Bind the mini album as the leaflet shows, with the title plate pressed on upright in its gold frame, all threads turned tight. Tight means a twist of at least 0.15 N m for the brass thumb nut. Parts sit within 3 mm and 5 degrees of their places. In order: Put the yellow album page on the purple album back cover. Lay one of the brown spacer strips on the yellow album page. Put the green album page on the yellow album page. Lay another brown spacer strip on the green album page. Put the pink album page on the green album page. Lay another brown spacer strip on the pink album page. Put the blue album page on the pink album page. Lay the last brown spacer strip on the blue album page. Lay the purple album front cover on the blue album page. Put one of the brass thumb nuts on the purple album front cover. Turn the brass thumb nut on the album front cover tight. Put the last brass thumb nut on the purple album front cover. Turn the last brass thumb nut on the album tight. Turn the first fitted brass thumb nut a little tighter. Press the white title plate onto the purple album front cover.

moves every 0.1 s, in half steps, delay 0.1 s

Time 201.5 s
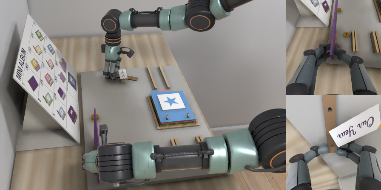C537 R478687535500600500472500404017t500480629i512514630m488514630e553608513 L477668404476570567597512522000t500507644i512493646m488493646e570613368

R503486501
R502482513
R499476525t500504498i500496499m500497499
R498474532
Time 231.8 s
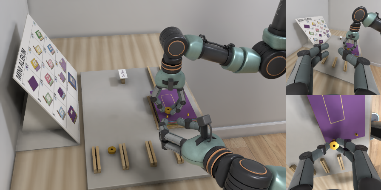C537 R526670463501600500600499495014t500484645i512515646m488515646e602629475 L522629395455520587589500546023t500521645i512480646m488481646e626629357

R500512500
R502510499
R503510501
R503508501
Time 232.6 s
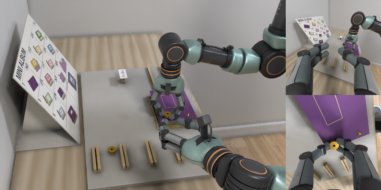C537 R526674463501600499596498471014t500484645i512515646m488515646e602629476 L522629395455520587589500546023t500521645i512480646m488481646e626629357

R503500501500610500500
R504500500500610500500
R504500500500612500500
R504500498500612500500
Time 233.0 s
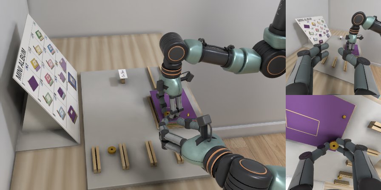C537 R526674463501600499552499415014t500484645i512515646m488515646e603629477 L522629395455520587589500546023t500521645i512480646m488481646e626629357

R504500498500610500500
R504500498500610500500
R504500498498612501500
R504500498498612501500
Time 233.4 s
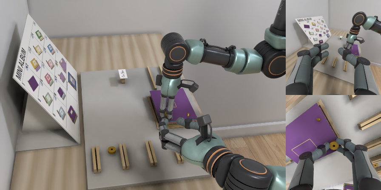C537 R527674463499600499461499408014t500483645i512515646m488515646e604630477 L522629395455520587589500546023t500521645i512480646m488481646e626629357

R503500496500610500500
R501500497500610500500
R501500497498610501500
R501500497498612501500
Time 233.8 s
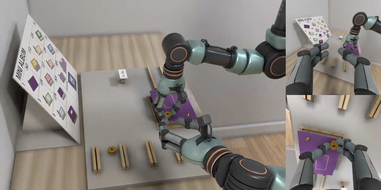C537 R527674463499600500406499467014t500483645i512515646m488515646e605629476 L522629395455520587589500546023t500521645i512480646m488481646e626629357

R501500497500612500500t500510496i500494499m500493498
R499500498500612500500
R499500498500612500500
R499500498500612500500
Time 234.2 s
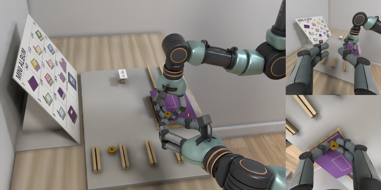C537 R527674462499600501412499548014t500484645i512515646m488515646e605629475 L522629395455520587589500546023t500521645i512480646m488481646e626629357

R497500499498610501500
R498500501498612501500
R498500501500612500500
R498500501500612500500
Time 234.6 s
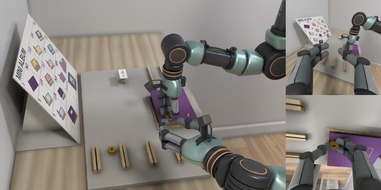C537 R526674462500600501478499598014t500484645i512515646m488515646e604629474 L522629395455520587589500546023t500521645i512480646m488481646e626629357

R498500501500610500500
R499500503500610500500
R499502503500610500500
R499502503500612500500
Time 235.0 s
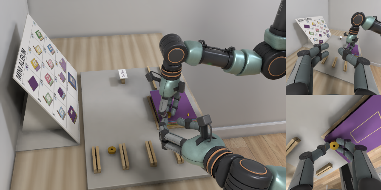C537 R526674462501600501557499582014t500484645i512515647m488515646e603629474 L522629395455520587589500546023t500521645i512480646m488481646e626629357

R501500502500604500500
R501500502500566500500
R501500502500524500500
hold
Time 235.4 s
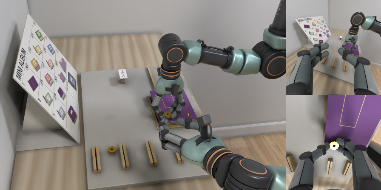C537 R526674462502600500594498535014t500484645i512515647m488515646e602629475 L522629395455520587589500546023t500521645i512480646m488481646e626629357

hold
R503502501500496500500t500507497i500495498m500494498
R503502501500492500500t500502499i500498499m500498499
R503500501500484500500t500499500i500501500m500501500
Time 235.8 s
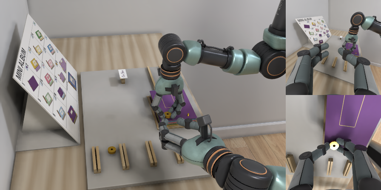C537 R526674462502600501593498536014t500484645i512515646m488515646e602629475 L522629395455520587589500546023t500521645i512480646m488481646e626629357

R501500502500468500500t500498500i500502500m500502500
R502500499498434501500t500497500i500503500m500504500
R502498499499404503500t500496500i500504500m500504500
R503496501499390503500m500504500
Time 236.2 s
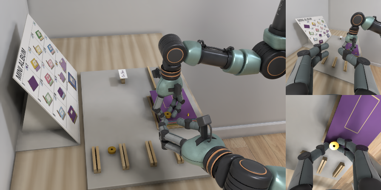C537 R526675462501600500574499567020t500481645i512518647m488518646e602629475 L522629395455520587589500546023t500521645i512480646m488481646e626629357

R503496501500388500500t500499500
R503498501500388500500t500499500i500502500
R504498498498388501500
R504496500498388501500
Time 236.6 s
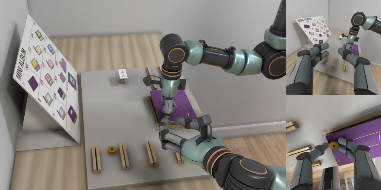C537 R526674462500600501510499599025t500478645i512520647m488521646e603629475 L522629395455520587589500546023t500521645i512480646m488481646e626629357

R504496503500386500500
R504496503500386500500
R503498501500388500500
R501498502500388500500
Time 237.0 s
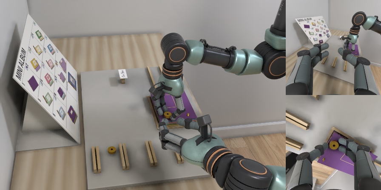C537 R527674462500600500425500566026t500478645i512521647m488521646e604629475 L522629395455520587589500546023t500521645i512480646m488481646e626629357

R501498502500388500500
R501498502500388500500
R503500501500388500500
R503500501500388500500
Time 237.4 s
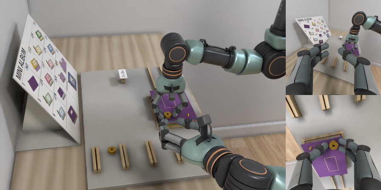C537 R527674463500600500401500488026t500478645i512521647m488521646e604629475 L522629395455520587589500546023t500521645i512480646m488481646e626629357

R501498502500388500500
R501498502500388500500
R501498502500388500500
R501498502500388500500
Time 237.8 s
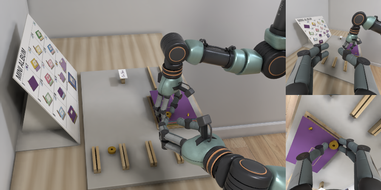C537 R526674463500600500443500418026t500478645i512521647m488521646e604629476 L522629395455520587589500546023t500521645i512480646m488481646e626629357

R500498500500388500500
R500498500500388500500
R500498500500388500500
R500498500500388500500
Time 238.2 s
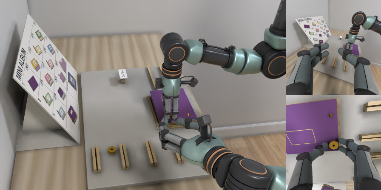C537 R526674463500600500524500403026t500478645i512522647m488521646e603629476 L522629395455520587589500546023t500521645i512480646m488481646e626629357

R500498500500388500500
R502498499500390500500
R502498499500388500500
R502500499500388500500
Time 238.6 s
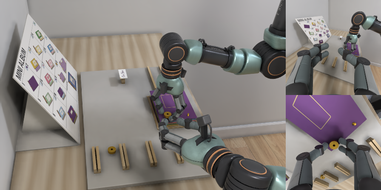C537 R526674463500600500588500453026t500478645i512522647m488521646e603629476 L522629395455520587589500546023t500521645i512480646m488481646e626629357

R502500499500420500500
R502498499498466501500
hold
hold
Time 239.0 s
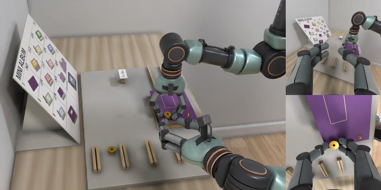C537 R526674462500600500600500497026t500478645i512522647m488521646e603629476 L522629395455520587589500546023t500521645i512480646m488481646e626629357

Rt500501500i500498500m500499500
Rt500504500i500495500m500495500
hold
Rt500504500i500495500m500495500
Rt500502499i500498499m500498499
Rt500509497i500494498m500494498
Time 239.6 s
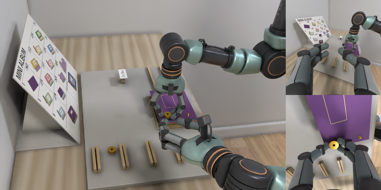C537 R526674462500600500600500497019t500481645i512517647m488517646e603629476 L522629395455520587589500546023t500521645i512480646m488481646e626629357

Rt500515494i500489496m500490496
R501498502500532500500t500515494i500488496m500489496
R501498502500578500500t500515494i500488496m500489496
R502498504500604500500
R504498503500610500500t500512495i500490496m500490497
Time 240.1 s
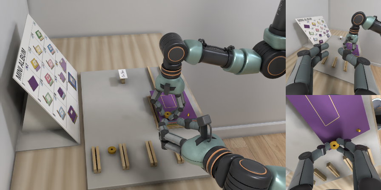C537 R526674463500600500595500469014t500484644i512515646m488515646e603629476 L522629395455520587589500546023t500521645i512480646m488481646e626629357

R503498501502612499500t500511496m500491497
R503498501502612499500i500491497
R503498501500612500500t500510496
R503498501498614501500i500492497m500492497
